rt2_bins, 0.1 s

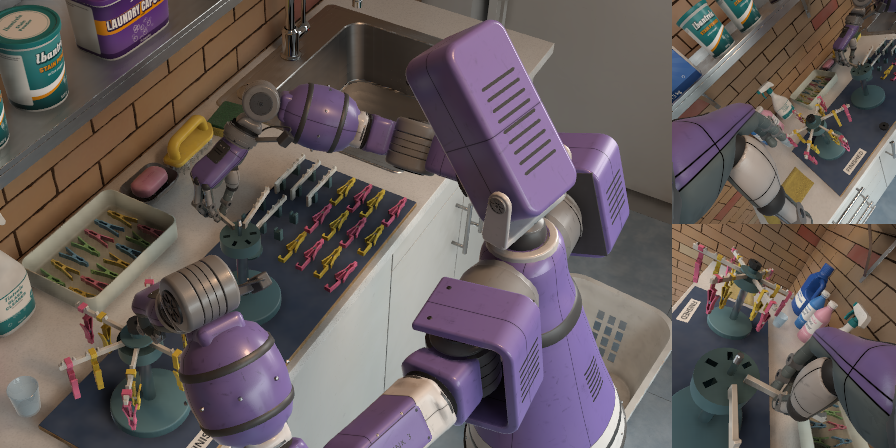R 592 -63 199, 0 9 -100, 40 91 8, 2, tips 14 37 124, 24 54 126, 6 55 125, -10 43 56. L 329 399 449, 0 0 -100, -92 39 0, 90, tips 15 6 124, 23 -99 125, 6 -99 125, -10 -40 66. Base. Camera -263 1072 1477, 35 -65 -68, -88 -48 1

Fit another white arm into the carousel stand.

0 128 128 128 128 128 128 245 128 128 128 128 128 128 128 128 128 128 128 128 128 128 128 128 128 128 16 128 128 128 128 128 128 128 128 128 128 128 128 128 128 128
